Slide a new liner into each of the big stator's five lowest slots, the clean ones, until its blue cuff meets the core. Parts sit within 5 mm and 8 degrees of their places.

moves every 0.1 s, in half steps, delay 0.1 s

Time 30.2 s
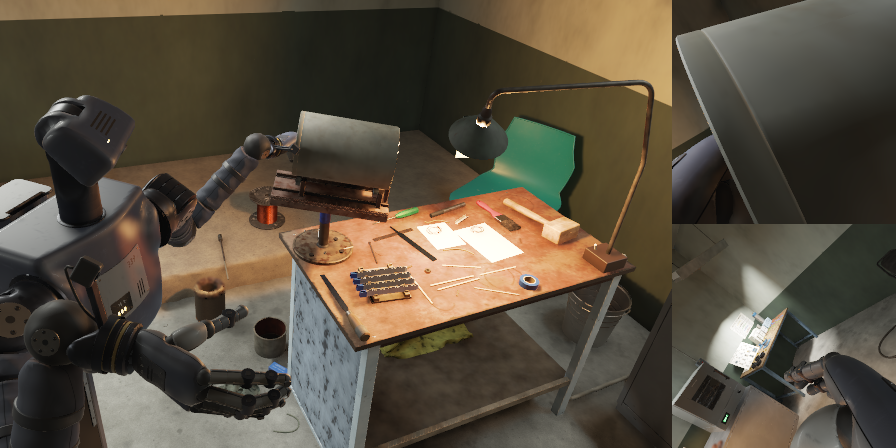C533 R488625372586510551550510414096t515488623i521606624m504606625r487607622l472604602e419692342 L492701650539583539471552419016t515469624i521438626m504438625r488437622l473434610e412725580

L510500499
hold
Li501497500
hold
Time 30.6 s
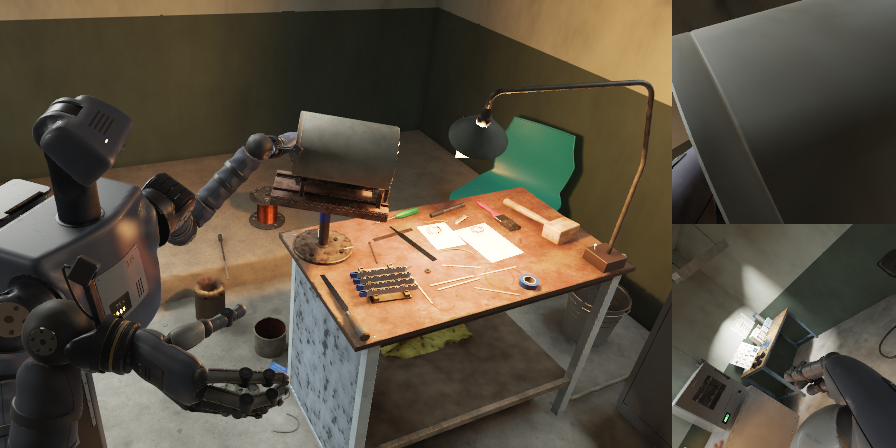C533 R487625372586509551550510414096t515488623i521606624m504606625r487607622l472604602e419692342 L493701650539583539472551419015t515469624i520440625m504438625r488437622l473434610e413724580

L502500496500500500500i501496501
L479496489494496499500
L452490480484490500500i501496501
L425496471476482501500i500500501
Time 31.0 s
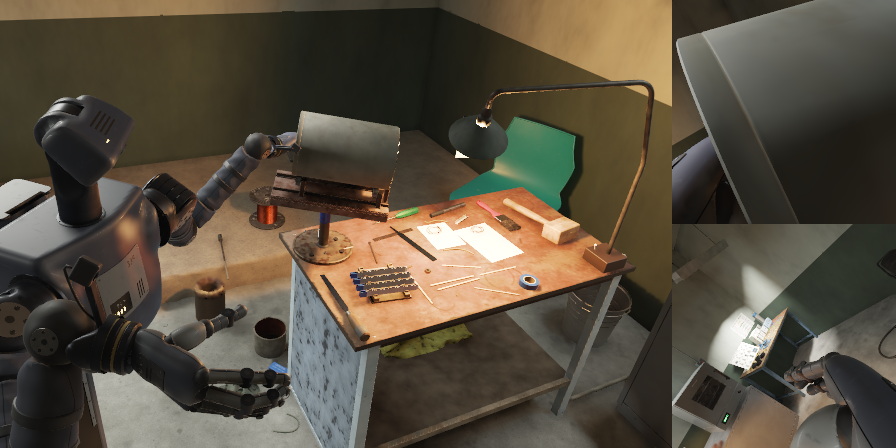C533 R488625372586510551550510414096t515488623i521606624m504606625r487607622l472604602e419692342 L490700648539584537474549417017t515469624i521436626m504438625r488437622l473434610e412725580

L410506461472478501500i500501500
L407524453472476501500e473518475
R502500500 L418542448472474501500i500501499e470524466
L430558443472474501500e473530456
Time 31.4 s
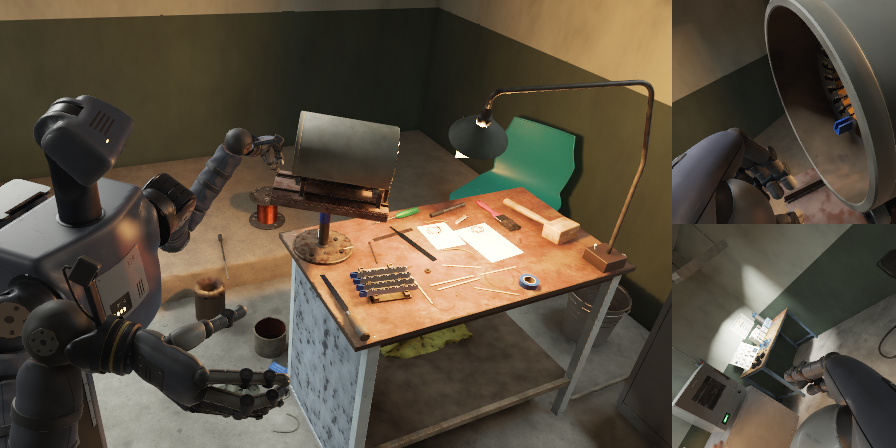C533 R488625372586509550550510414096t515488623i521606624m504606625r487607622l472604602e419692342 L471704639533591526489531406017t515469624i521437626m504438625r488437622l473434610e408728576

R502500500 L443568441474474501500
L459578439476476501500
L473586438476478499500
R498500500 L491588439478478499500
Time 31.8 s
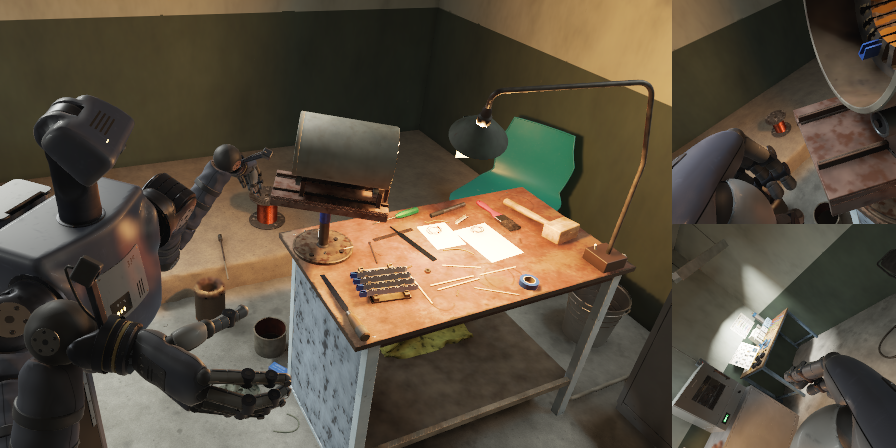C533 R488625372586510551550510414096t515488623i521606624m504606625r487607622l472604602e419692342 L460719626530594514507512401017t515469624i521437625m504438625r488437622l473434610e403735565

L509588441482480500500e498534435
L531586445486484498500e507530442
L550580452488486499500e522526450
L573568462492490497500e540520467
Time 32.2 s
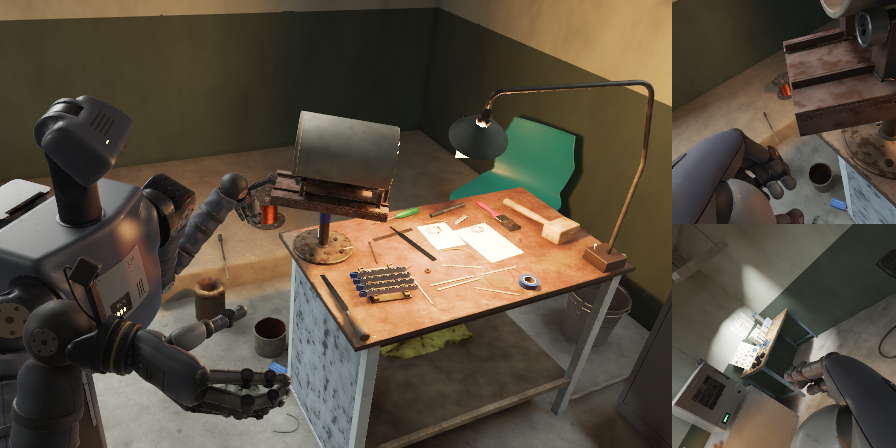C533 R488625372586510551550510414096t515488623i521606624m504606625r487607622l472604602e419692342 L463738613530595506522500402017t515469624i521437625m504438625r488437622l473434610e403743550

L590556475496494498500
L596548487498496498500
L601540496498498496500
L602534502e567500510
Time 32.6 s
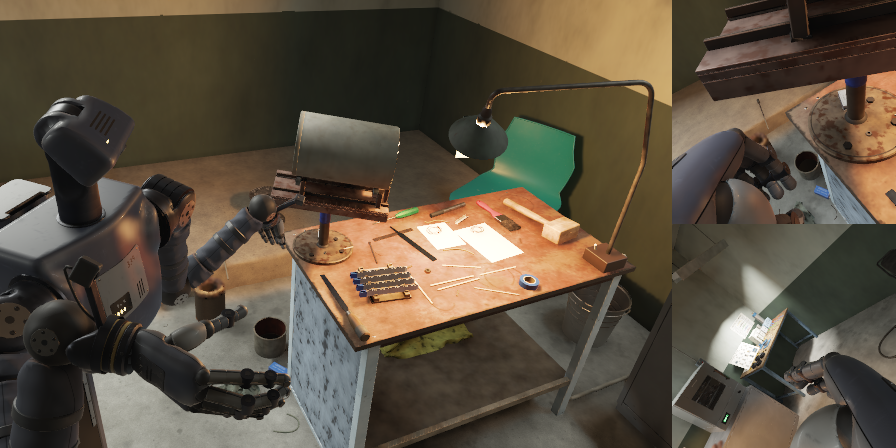C533 R488625372586510551550510414096t515488623i521606624m504606625r487607622l472604602e419692342 L483750608531595505526497404017t515469624i521437625m504438625r488437622l473434610e414747545

L604530506500502496500e567496514
L605528511503502494500e567492512
L605526511503502494500e569490512
L605524513503502494500
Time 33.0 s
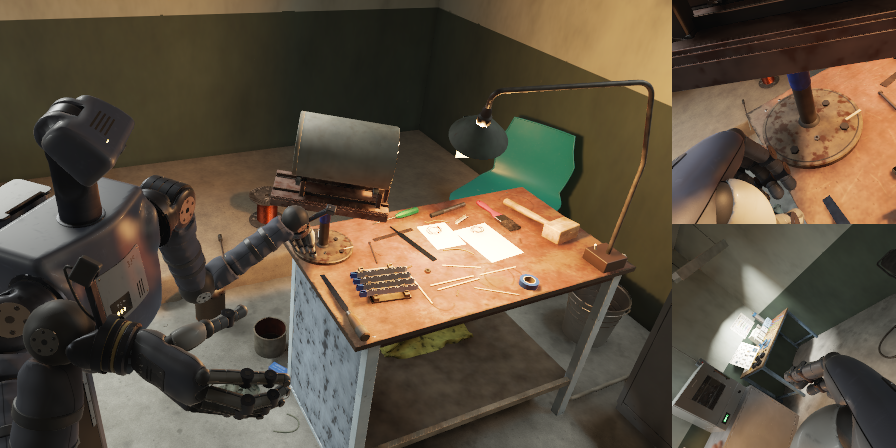C533 R488625372586510551550510414096t515488623i521606624m504606625r487607622l472604602e419692342 L506757609534594505525497403017t515469624i521437625m504438625r488437622l473434610e429746547

L605524515505504495500
L605522517505504495500
L605520519503504494500
L607520519503504494500
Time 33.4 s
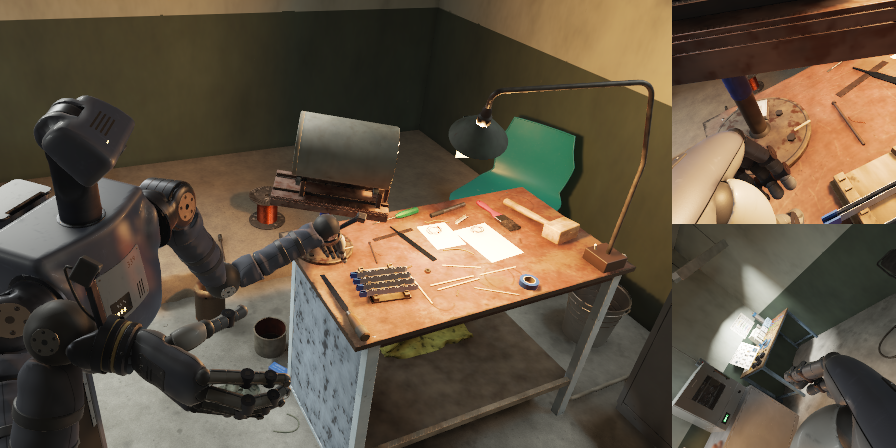C533 R488625372586510551550510414096t515488623i521606624m504606625r487607622l472604602e419692342 L530762612537593507523498403017t515469624i521437625m504438625r488437622l473434610e446742550

L603520518505504495500
L589516517505504495500
L569512512502504496500
L547508508500502496500
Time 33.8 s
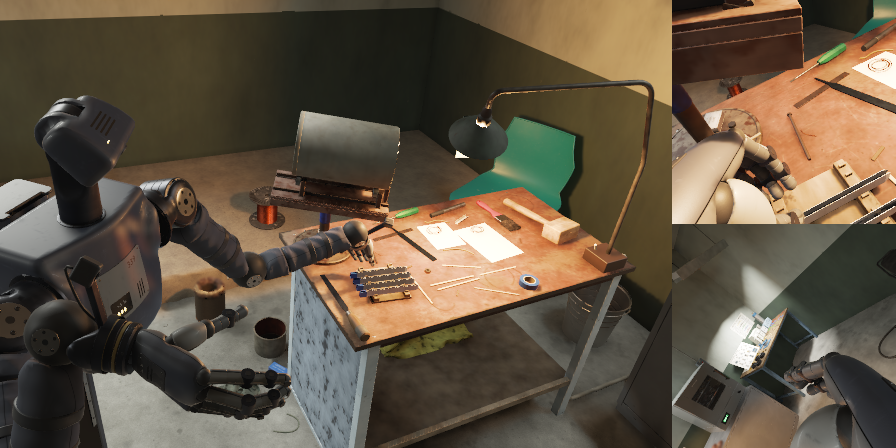C533 R488625372586510551550510414096t515488623i521606624m504606625r487607622l472604602e419692342 L551766616540591508520500402017t515469624i521437625m504438625r488437622l473434610e462734551

L532506506
hold
L504500500
hold
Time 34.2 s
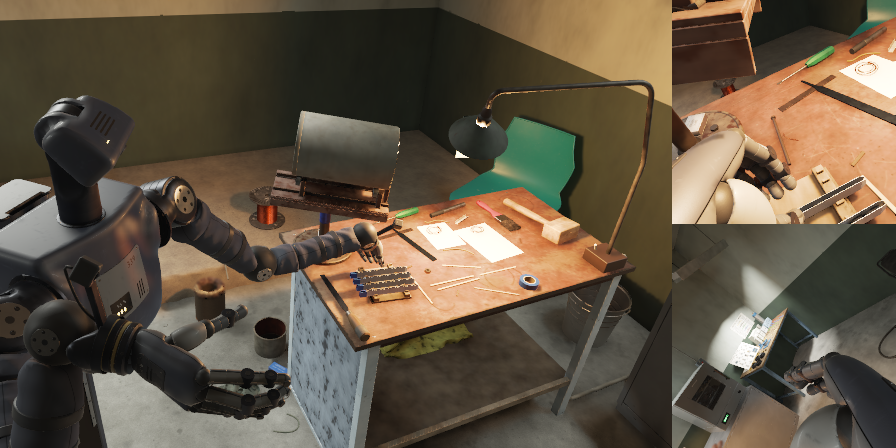C533 R488625372586510551550510414096t515488623i521606624m504606625r487607622l472604602e419692342 L557767617541591508519500402017t515469624i521437625m504438625r488437622l473434610e469729552

hold
L506514503
L513528506
L511534505
L506532503
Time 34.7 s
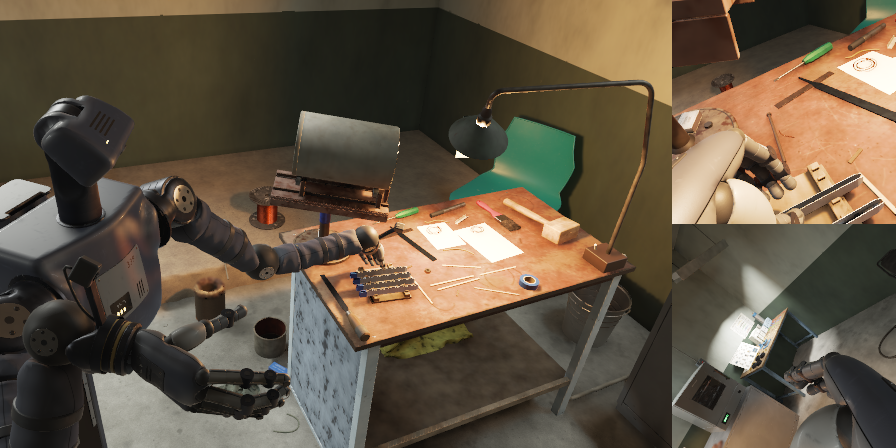C533 R488625372586510551550510414096t515488623i521606624m504606625r487607622l472604602e419692342 L559771617541591508519500402017t515469624i521437625m504438625r488437622l473434610e470728552

L504526500500500498500
L502516498
L500508498
hold
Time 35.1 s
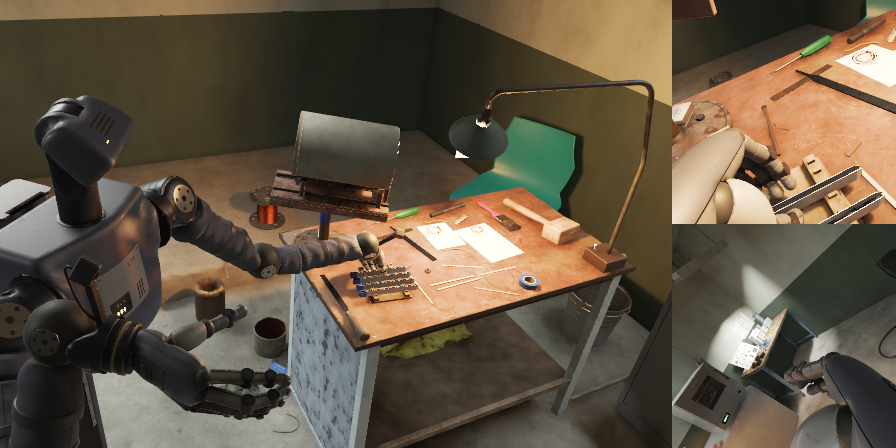C533 R488625372586510551550510414096t515488623i521606624m504606625r487607622l472604602e419692342 L559776617542590508519500402017t515469624i521437625m504438625r488437622l473434610e471727552

hold
Lt500496500i500503500m500504500r500504500l500505500
Lt500495500i500504500r500505500l500506500
Lt500495500i500504500m500505500r500505500l500506500
Lt500495500i500504500m500505500r500505500l500506500
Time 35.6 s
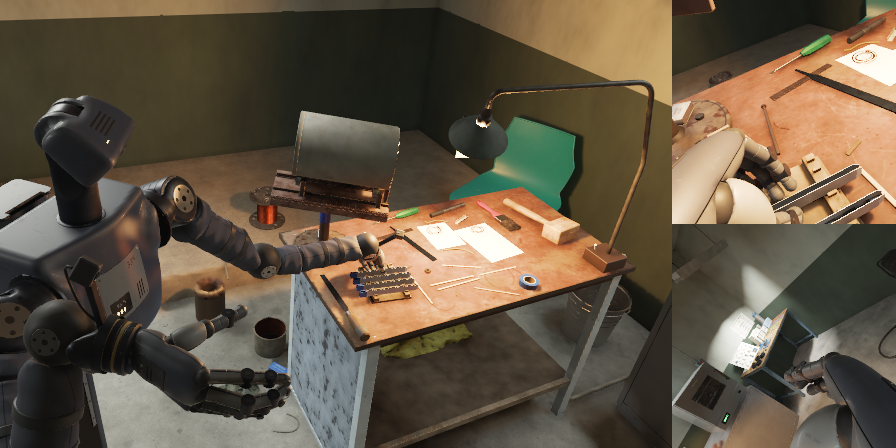C533 R488625372586510551550510414096t515488623i521606624m504606625r487607622l472604602e419692342 L559776617542590508519500402011t515466624i521439625m504440625r488440622l472438610e471727552

Lt500496500i500504500m500505500r500505500l500506500
Li500505500m500505500r500505500l500506500
Li500501500m500501500r500504500l500503500
Lt501492497i499502499m500501499
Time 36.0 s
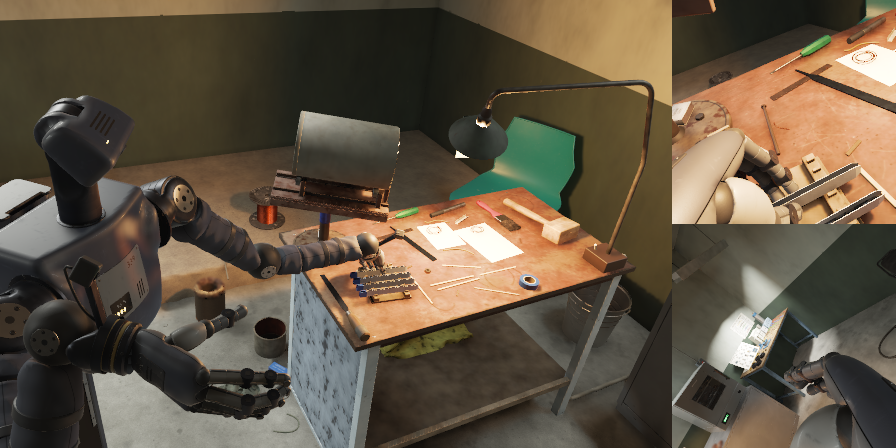C533 R488625372586510551550510414096t515488623i521606624m504606625r487607622l472604602e419692342 L559776617542590508519500402005t515464625i521443626m504445626r488446622l472446610e471727552

Lt501486495i499504498m500502498r500502499
Lt501484494i499507497m500503498r500503499
L500498500t501486495m500504498
L500488500i500508497m501505498l500501500
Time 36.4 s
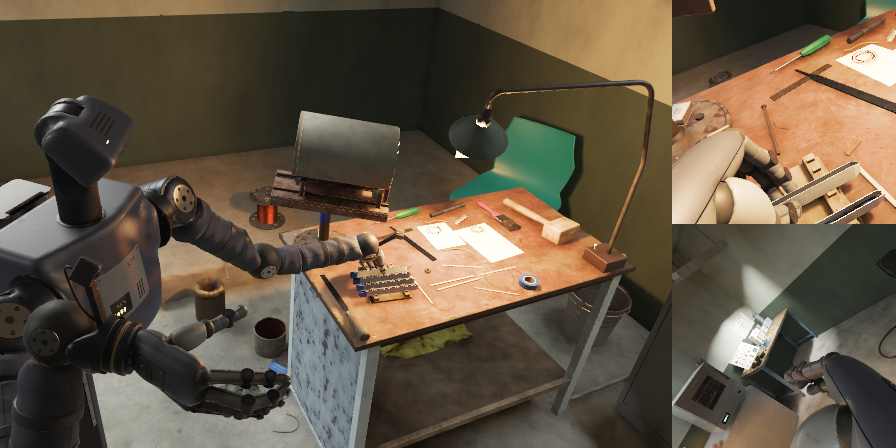C533 R488625372586510551550510414096t515488623i521606624m504606625r487607622l472604602e419692342 L559776617542590508519500402003t516461624i521443625m504444625r487447622l472447610e471727552

L500476500r501504498
L500462500t500486495
L498456500
L498470500m500503498r500501500e495500507
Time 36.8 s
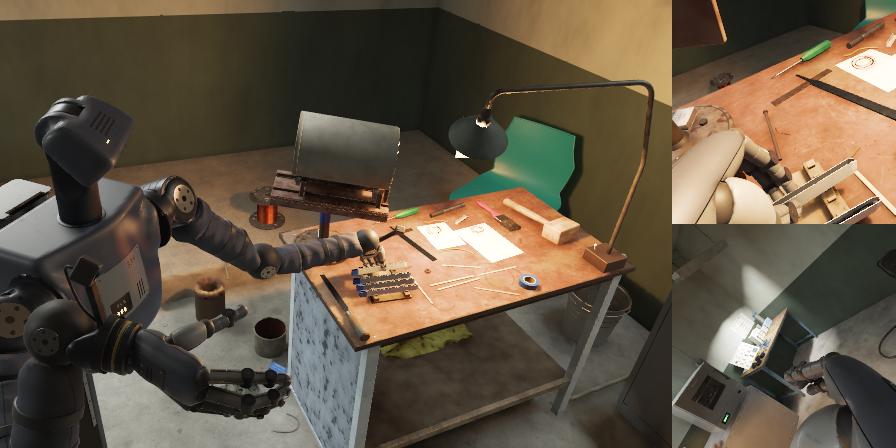C533 R488625372586510551550510414096t515488623i521606624m504606625r487607622l472604602e419692342 L559772617542590508519500402003t516462624i521443625m504445625r488448621l472448610e471727552

hold
hold
hold
L479488489502504500500
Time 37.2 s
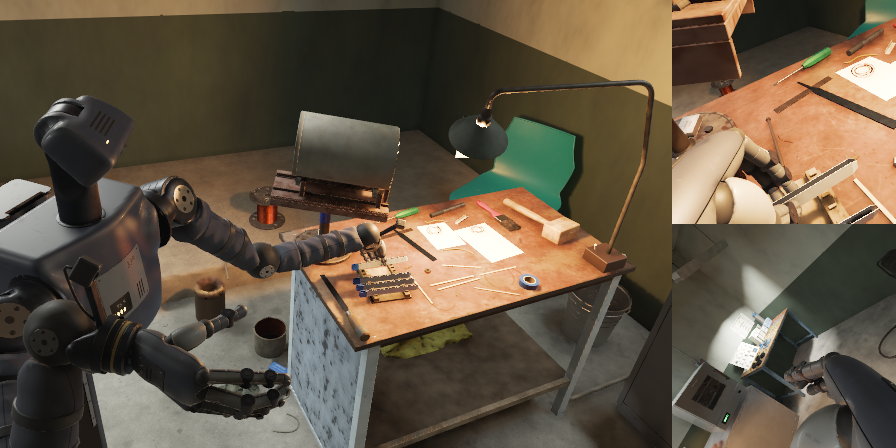C533 R488625372586510551550510414096t515488623i521606624m504606625r487607622l472604602e419692342 L559768617542590508519500402003t516462624i521443625m504445625r487448622l472448610e471727553

L455476476502508498500t499488496m500503499r500503499
L434466466502512498500i499507498
L420456462502514498500
L416452464502514498500t499489496r501502499
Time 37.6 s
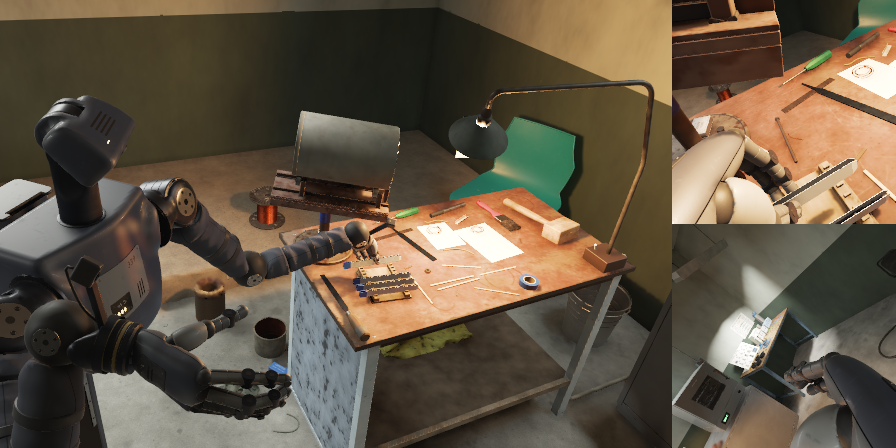C533 R488625372586510551550510414096t515488623i521606624m504606625r487607622l472604602e419692342 L551763613543590507514501401003t516462624i521443625m504445625r487448622l472448610e460735552

L415450468502514498500
L417446474502514498500e419522504
L416442478502516498500
L416440482500516500500t498489496m500502499
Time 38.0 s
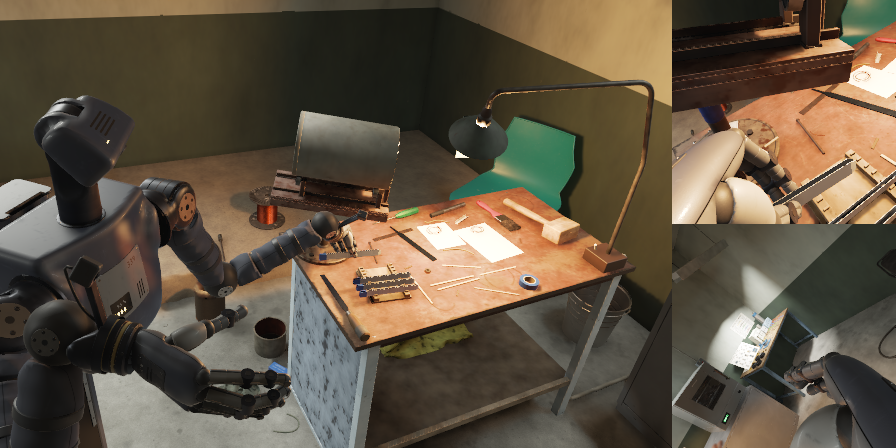C533 R488625372586510551550510414096t515488623i521606624m504606625r487607622l472604602e419692342 L532752606545589505503504400003t516462624i520443626m504445625r488449622l472448610e442743551

L417440488500514500500
L418438492502514500500
L418436498502514500500e447494522
L417436504500514502500e450490526
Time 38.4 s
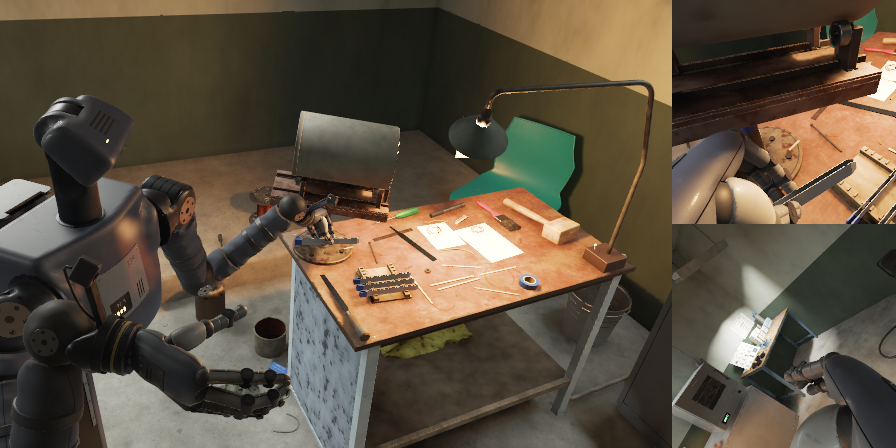C533 R488625372586509551550510414096t515488623i521606624m504606625r487607622l472604602e419692342 L514739603546589501492505400003t515462624i520443626m504445625r488449622l472448610e428744553

L418436508502514502500e456488527
L420438514502514502500
L419440520502512502500
L418442526504510500500
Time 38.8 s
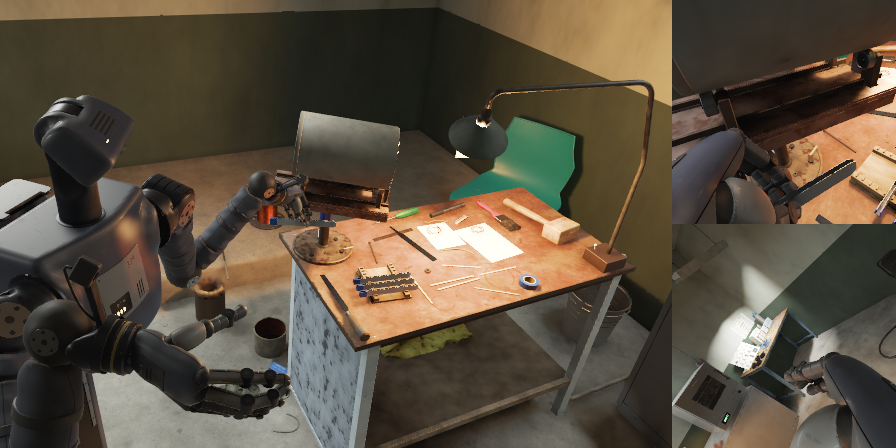C533 R488625372586509551550510414096t515488623i521606624m504606625r487607622l472604602e419692342 L496725604545589497482506402003t515462624i520443626m504445625r488449622l472448610e418742559

L418446532506510501500
L419448537506508501500
L419450541508506501500e467478526
L420454545510504501500
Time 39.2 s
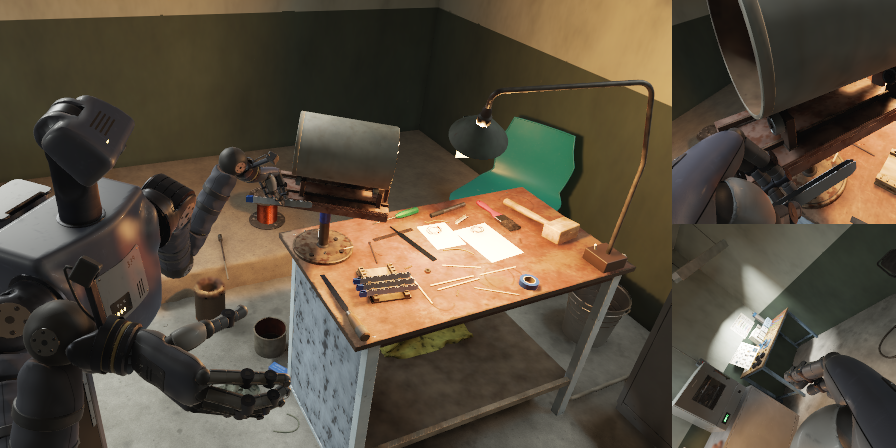C533 R488625372586509551550510414096t515488623i521606624m504606625r487607622l472604602e419692342 L478713611544590497475510404003t515462624i520443626m504445625r488449622l472448610e412738563

L424456549512504501500
L433456558516500502500
L445456568518498502500
L481460576520496504500
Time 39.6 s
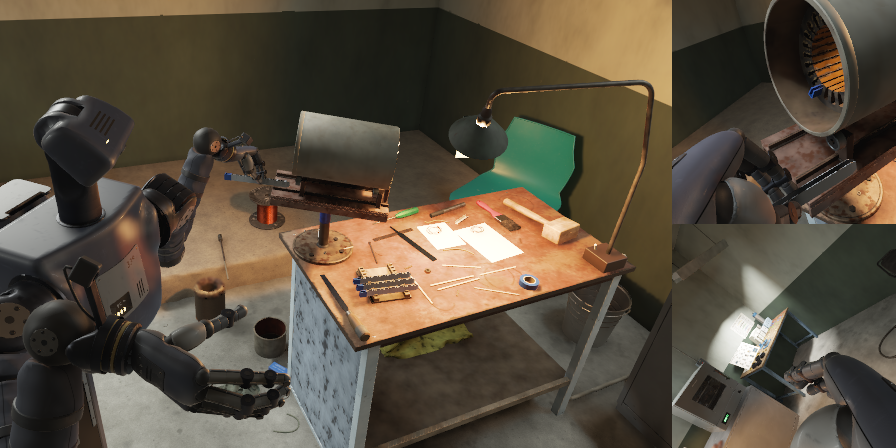C533 R488625372586509551550510414096t515488623i521606624m504606625r487607622l472604602e419692342 L461702623544590505472519406003t515462624i520443626m504445625r488449622l472448610e405733569

L518470581522492505500
L553486577522490505500
L573500565521492507500
L573508549517494506500t498490496i500507497r500501499
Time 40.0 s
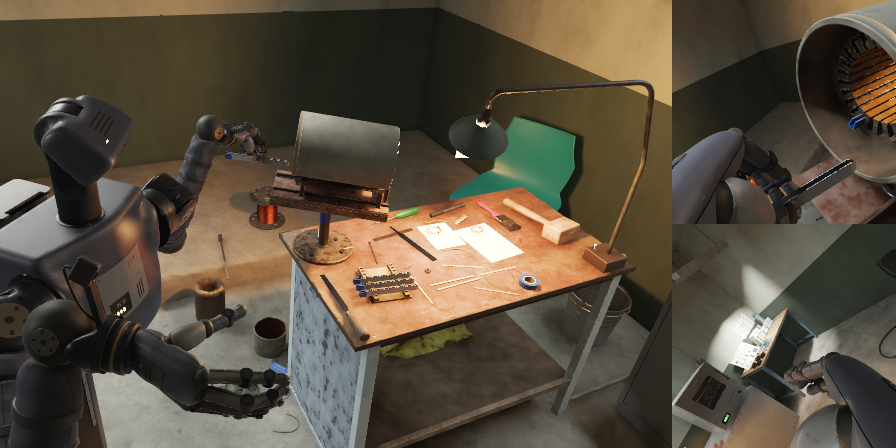C533 R488625372586509551550510414096t515488623i521606624m504606625r487607622l472604602e419692342 L463696640540589520475531408003t515462624i520443626m504445625r488449622l472448610e407728576

L560512535514496504500
L542510517
L528504503504498500500
hold
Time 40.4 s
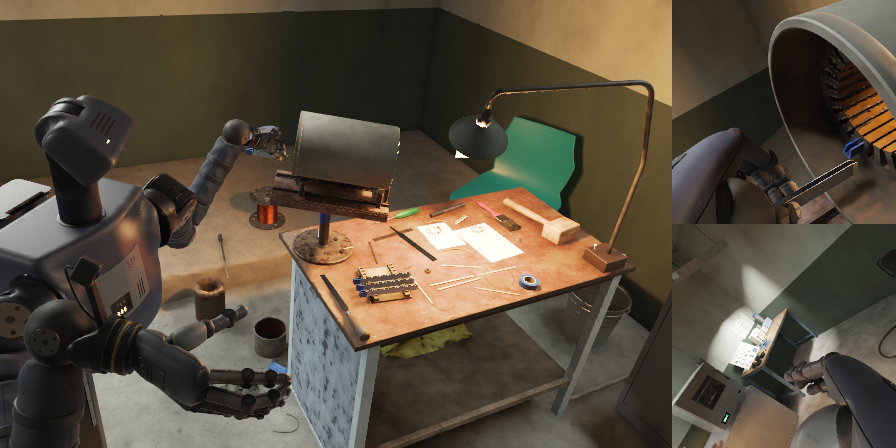C533 R488625372586510551550510414096t515488623i521606624m504606625r487607622l472604602e419692342 L476698649537588529477539411003t515462624i521444625m504445625r487448622l472448610e412726579

L504500498
hold
hold
hold
L504500502496498500500
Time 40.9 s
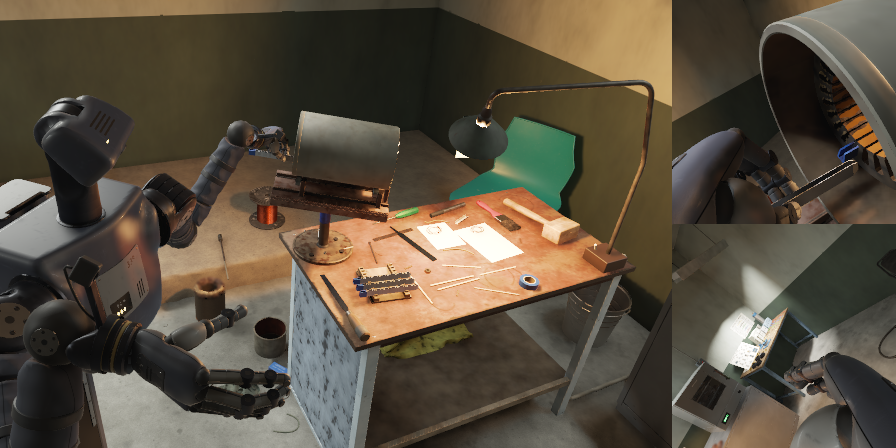C533 R488625372586510551550510414096t515488623i521606624m504606625r487607622l472604602e419692342 L477698648536588530477540411003t515463624i521444625m504445625r487448622l472448610e413726579

L508500503494496497500
L510500503494498497500
L510502501
L510502501
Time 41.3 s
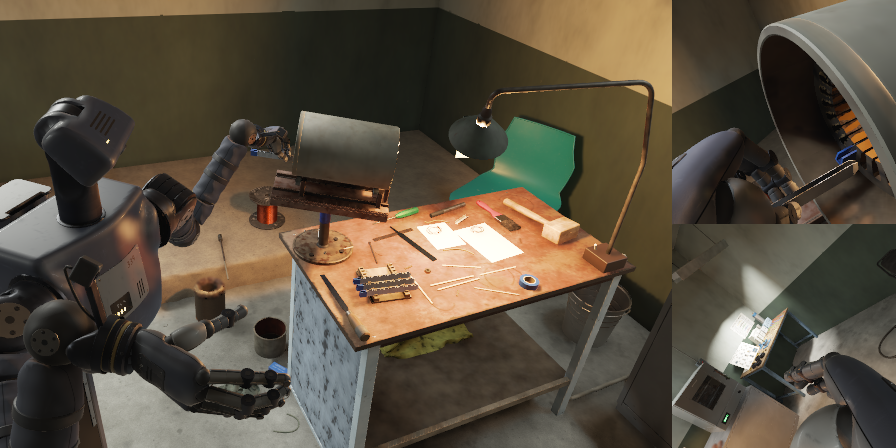C533 R488625372586510551550510414096t515488623i521606624m504606625r487607622l472604602e419692342 L479698649537589528479537409003t515463624i521444625m504445625r487448622l472448610e414725580

L510500499
L510500499
L510500499
L510500499
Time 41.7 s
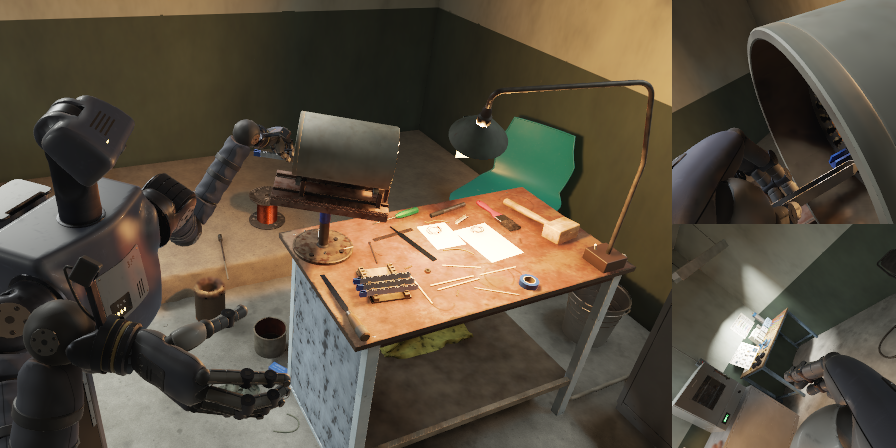C533 R488625372586510551550510414096t515488623i521606624m504606625r487607622l472604602e419692342 L481698649537589528479537410003t515463624i521444625m504445625r487448622l472448610e415725580

L510500499
L510502499
L510502499
L506500501
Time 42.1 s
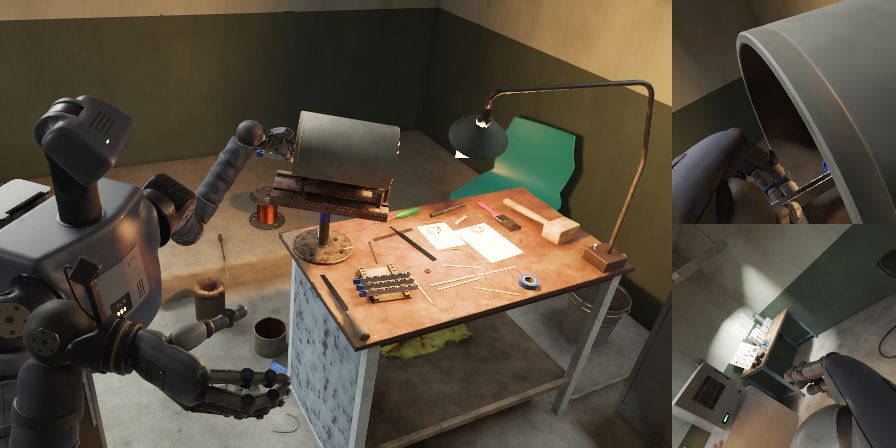C533 R488625372586510551550510414096t515488623i521606624m504606625r487607622l472604602e419692342 L484699649537589528479537409003t515463624i521444625m504445625r487448622l472448610e416724581

hold
hold
hold
L512500499e499494506
L527502497
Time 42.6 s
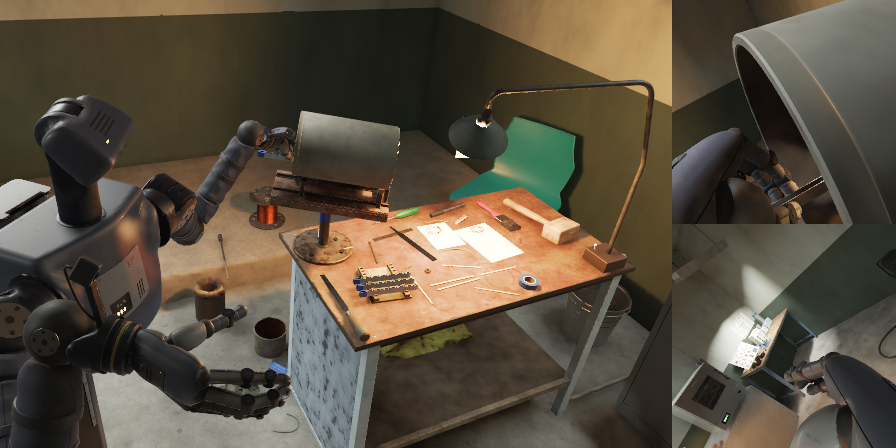C533 R488625372586510551550510414096t515488623i521606624m504606625r487607622l472604602e419692342 L484699649537589528479537409003t515463624i521444625m504445625r487448622l472448610e417724581

L532502498
L530502500
L522502499
L510500499t498492498i500504499m500501500r500501500
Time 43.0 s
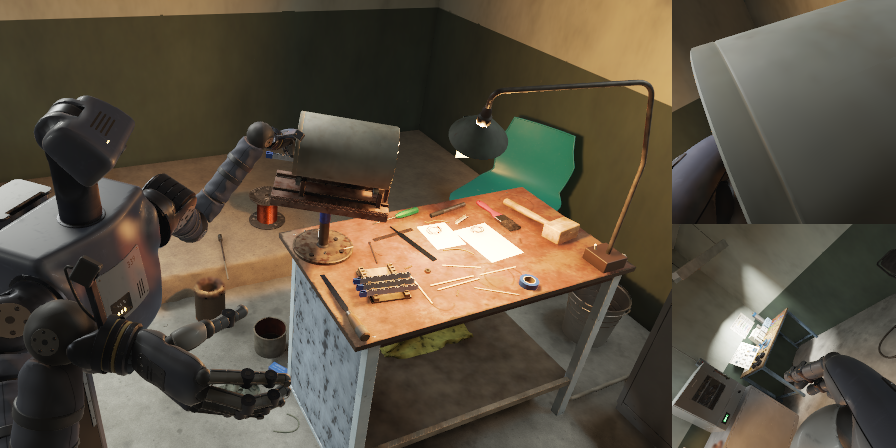C533 R488625372586510551550510414096t515488623i521606624m504606625r487607622l472604602e419692342 L491699648537589528479537409003t515463624i521444625m504445625r487448622l472448610e419723583

L504500500t499497500i500501500
Lt500501500i500499500m500499500r500499500l500499500
Lt500502500i500498500m500498500r500498500l500497500
Lt500503499i500497499m500496499r500496500l500496500
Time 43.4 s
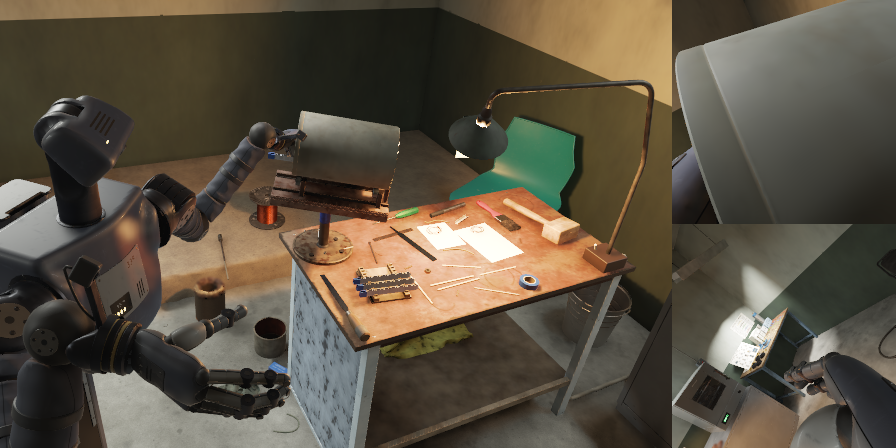C533 R488625372586510551550510414096t515488623i521606624m504606625r487607622l472604602e419692342 L492699648537589528479537410006t515464625i521442625m504444625r487447622l472447610e420723583

Lt500504500i500496500m500495500r500495500l500495500
Lt500504500m500495500r500491500l500492500
Ll500492500
Li500499500m500498500l500493500
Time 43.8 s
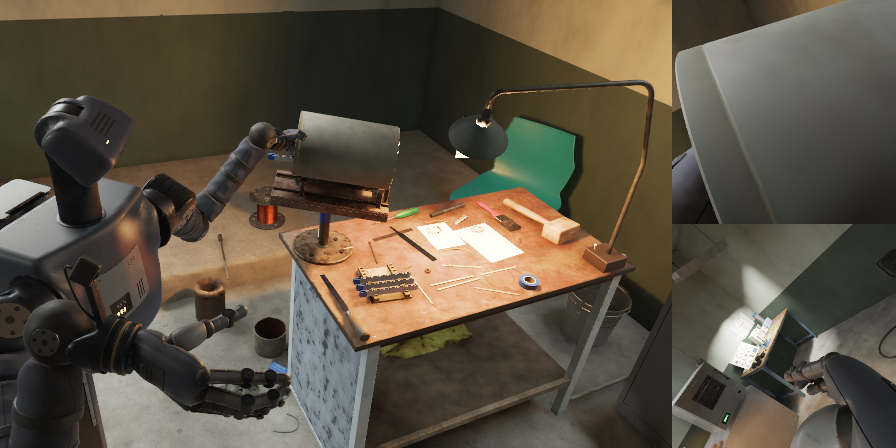C533 R488625372586510551550510414096t515488623i521606624m504606625r487607622l472604602e419692342 L492699649537589528479537410014t515468624i521439625m504439625r487440622l472440610e420723583

hold
L496500500
L478496499
L456490499
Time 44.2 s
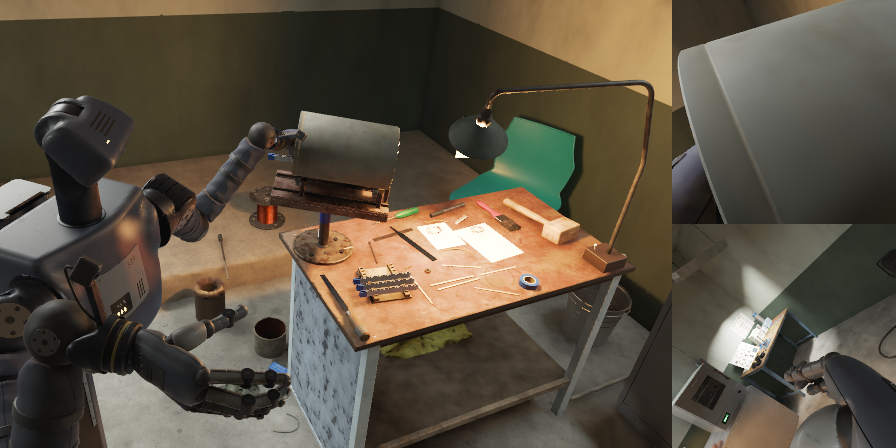C533 R488625372586510551550510414096t515488623i521606624m504606625r487607622l472604602e419692342 L491699648537589528479537410016t515469624i521438625m504438625r487437622l472435610e420723583

L429488502498502502500
L407488503494504501500e461504491
L395492503492506499500e455506487
L395496501492506499500e459506485
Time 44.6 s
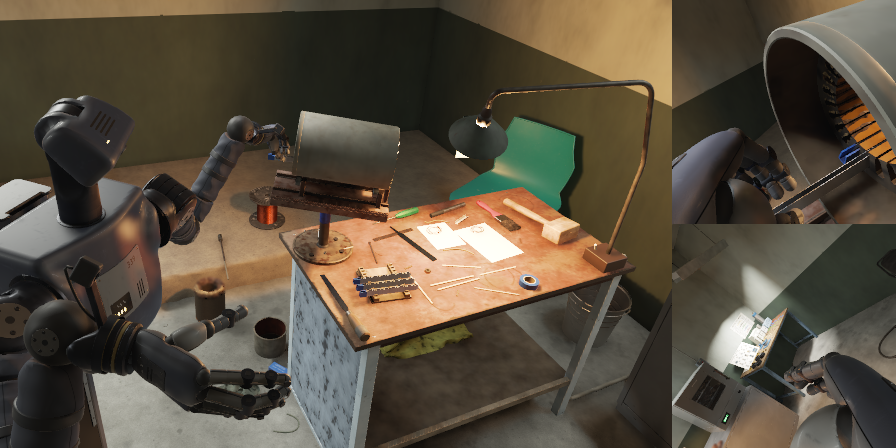C533 R488625372586510551550510414096t515488623i521606624m504606625r487607622l472604602e419692342 L474697649537590524477534409016t515469624i521438625m504438625r487437622l472435610e414724581

L418502496492504501500e467506486
L449508490494504501500
L477518491494504499500
L493522495496502500500
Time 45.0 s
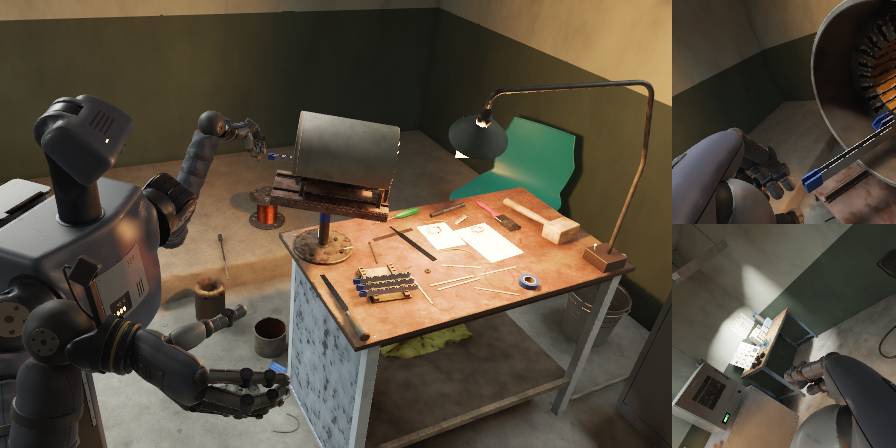C533 R488625372586509551550510414096t515488623i521606624m504606625r487607622l472604602e419692342 L459698647538590518474530408016t515469624i521438625m504438625r487437622l472435610e407726578

L500516500
hold
L500500500
hold
L502498500
L512496501
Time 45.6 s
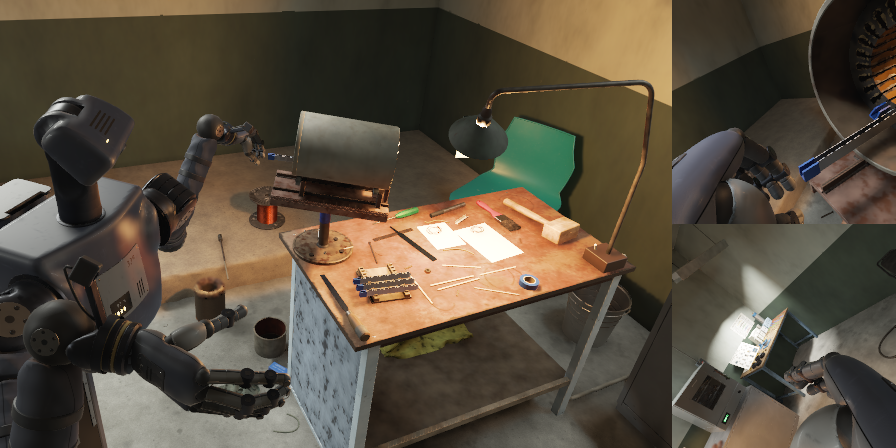C533 R488625372586510551550510414096t515488623i521606624m504606625r487607622l472604602e419692342 L458701647539591517473529408016t515469624i521438625m504438625r487437622l472435610e406727576

L524496501
L534496498
L543498495
L551498494
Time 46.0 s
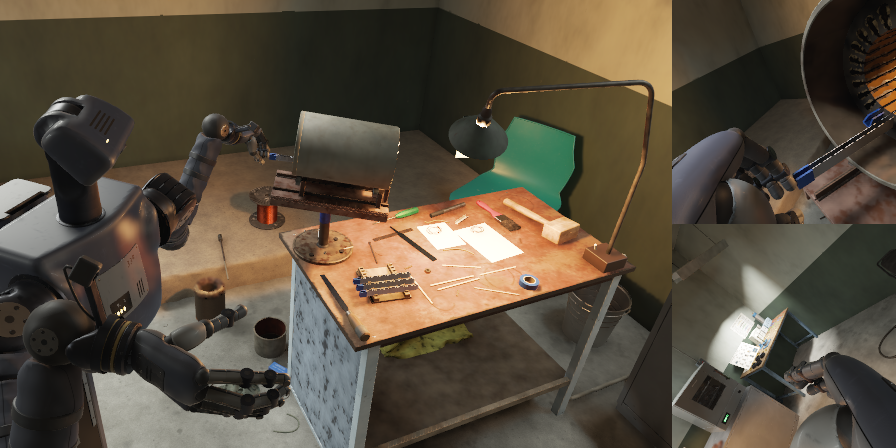C533 R488625372586510551550510414096t515488623i521606624m504606625r487607622l472604602e419692342 L463700647538591517473529408016t515469624i521438625m504438625r487437622l472435610e408726577

L561498495
L569500496
L573502497
L571504496
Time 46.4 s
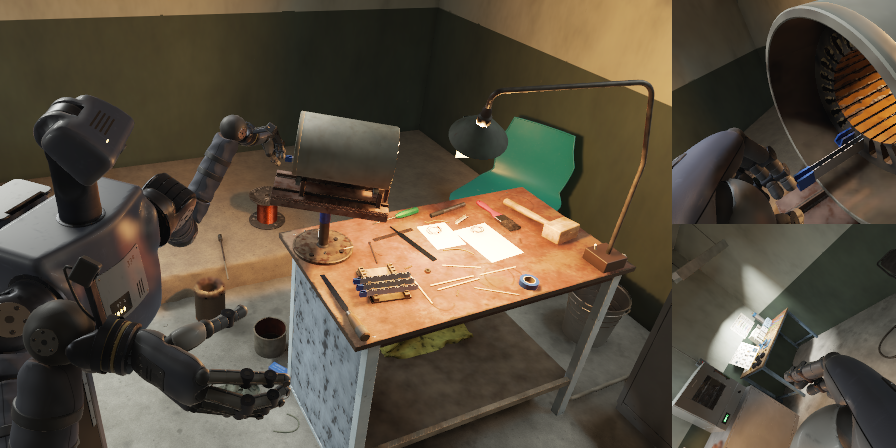C533 R488625372586510551550510414096t515488623i521606624m504606625r487607622l472604602e419692342 L476700646538591517473528408016t515469624i521438625m504437625r487437622l472435610e414725580

L563506497
L547504498
L530502500e507492509
L522500499
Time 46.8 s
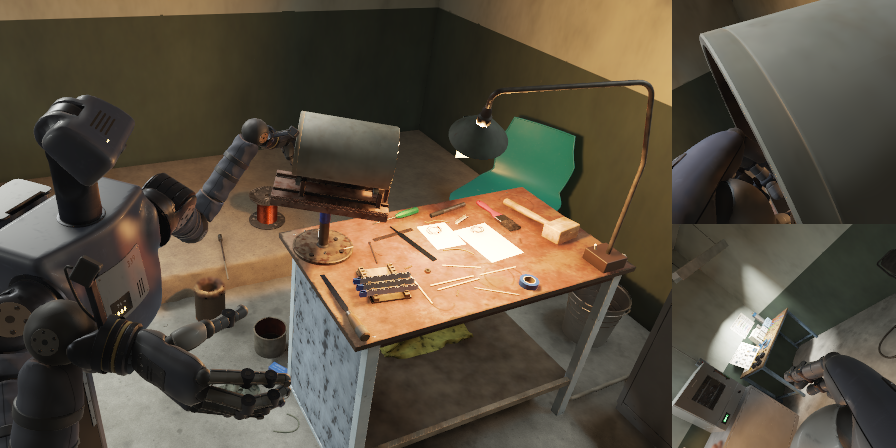C533 R488625372586510551550510414096t515488623i521606624m504606625r487607622l472604602e419692342 L490701645538591517473528408016t515469624i521438625m504438625r487437622l472435610e420723582

L518502500
L510500501
L506500499i501498501
hold
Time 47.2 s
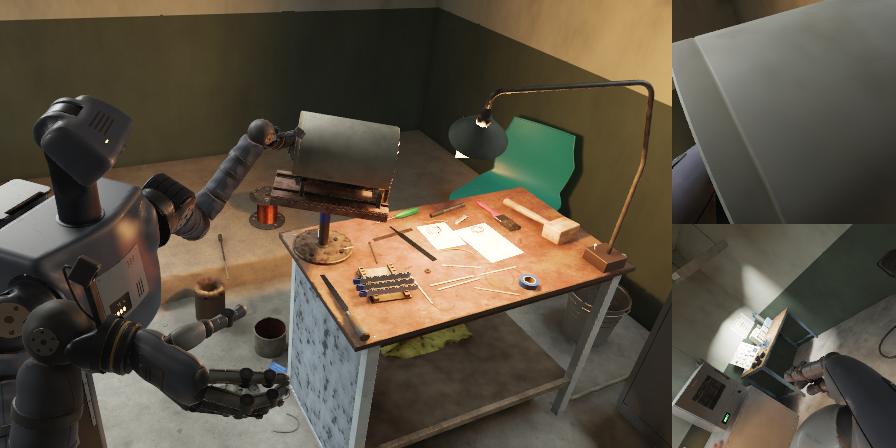C533 R487625372586509551550510414096t515488623i521606624m504606625r487607622l472604602e419692342 L493701645538591517474529408015t515469624i520439624m504438625r487437622l472435610e421722583

Li501497501
L500500496i501496501
L481490490496500498500
L456480481493500495500i501496501
L430480463487498492500i500499500
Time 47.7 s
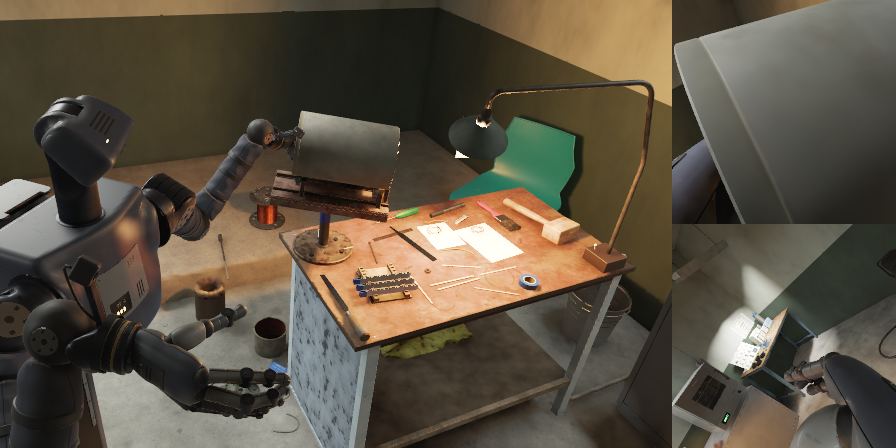C533 R488625372586510551550510414096t515488623i521606624m504606625r487607622l472604602e419692342 L492700644539591516474528408017t515469624i521437625m504438625r487437622l472435610e420722583

L416488446483496490500i500501500
L428506429483496490500
R502500500 L454528416481494492500e479542455
L486548412480492496500
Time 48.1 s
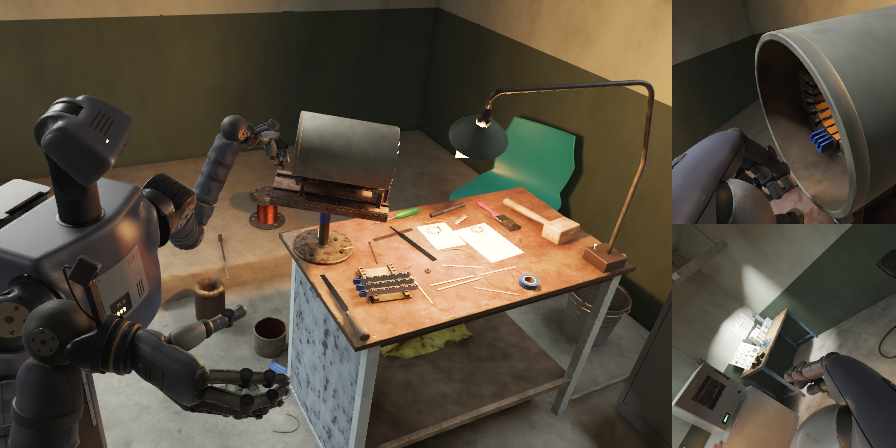C533 R487625372586509551550510414096t515488623i521606624m504606625r487607622l472604602e419692342 L476698633545589508478520404017t515469624i521436626m504437625r487437622l472435610e417728577

L513558413482492498500
L536564422484492498500
L554564434486490500500
R498500500 L572562450488490503500
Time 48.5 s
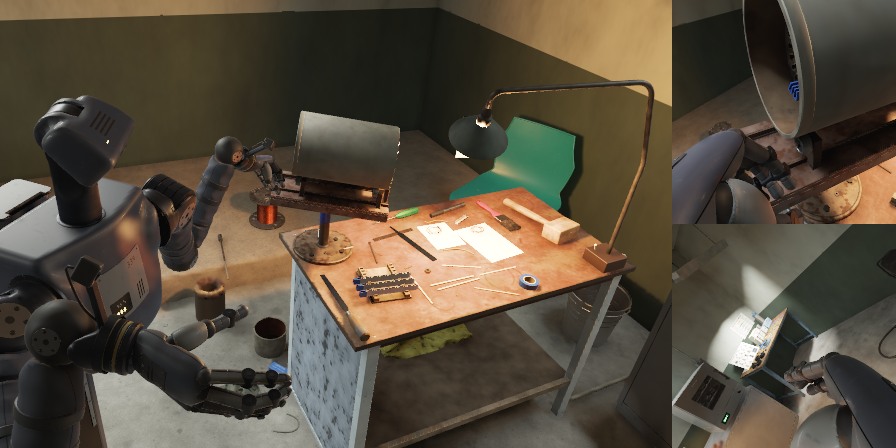C533 R488625372586510551550510414096t515488623i521606624m504606625r487607622l472604602e419692342 L478710614548588500485508401017t515469624i521437626m504437625r487437622l472435610e415737566

L583562462489490505500
R500500500 L588560472493490505500
L589560482496488503500e537504492
L590558491496488503500e541502495
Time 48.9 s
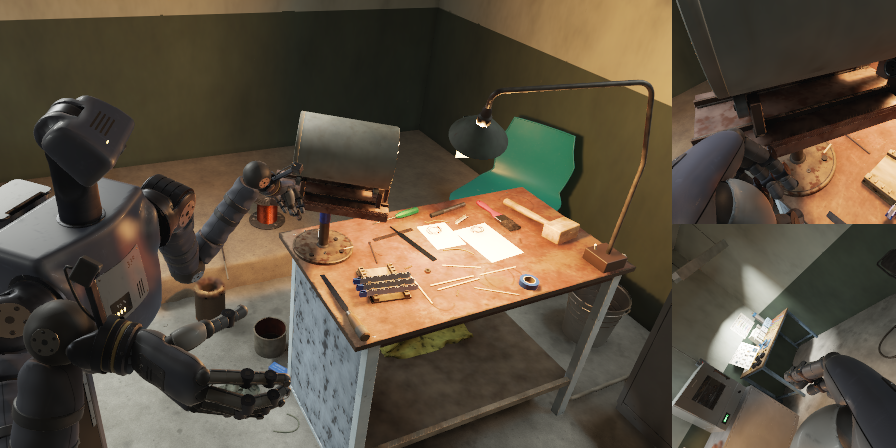C533 R488625372586510551550510414096t515488623i521606624m504606625r487607622l472604602e419692342 L495723605545589497493500400017t515469624i521437626m504437625r487437622l472435610e422741560

L591558495498490504500e549500492
L591560499500490502500e554500490
L590562503500488502500e554498490
L590560505500488500500e558494491
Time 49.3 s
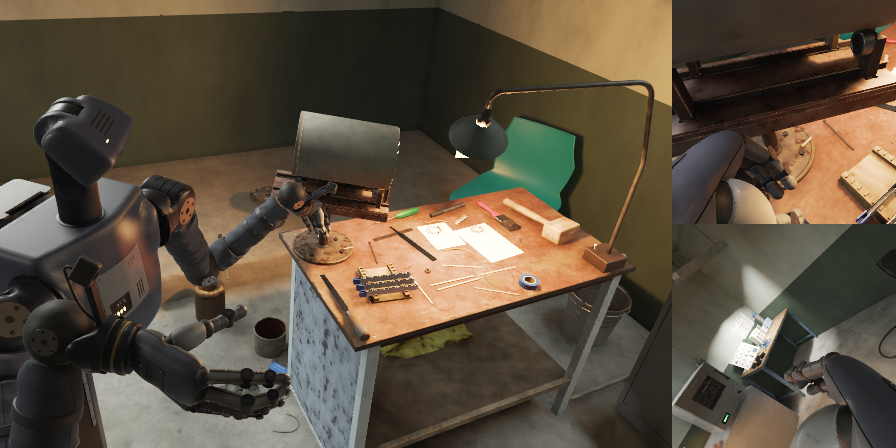C533 R488625372586509551550510414096t515488623i521606624m504606625r487607622l472604602e419692342 L515737604543590499501498400017t515469624i521437626m504437625r487437622l472435610e432741559

L590558509502490500500
L589560511502490500500
L589562513500490500500
L589562513502490500500
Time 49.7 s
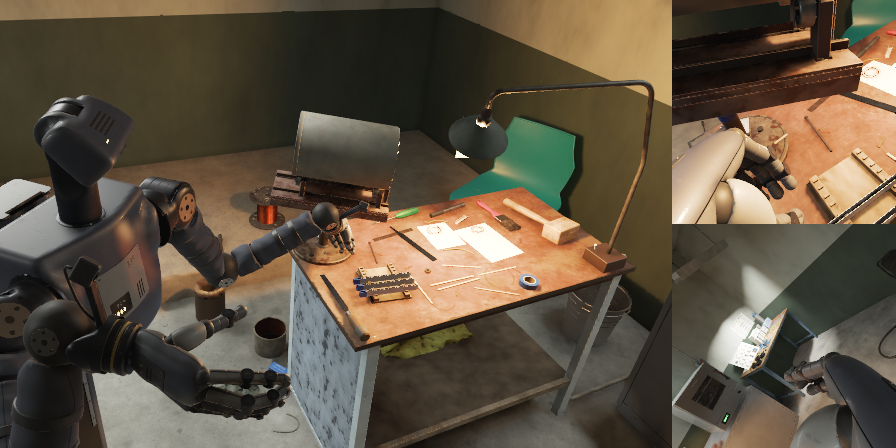C533 R488625372586510551550510414096t515488623i521606624m504606625r487607622l472604602e419692342 L534750605541591503510499400017t515469624i521437626m504437625r487437622l472435610e446739556

L587560515502490498500
L573552513502492498500
L557540511500494498500
L539528507500496498500
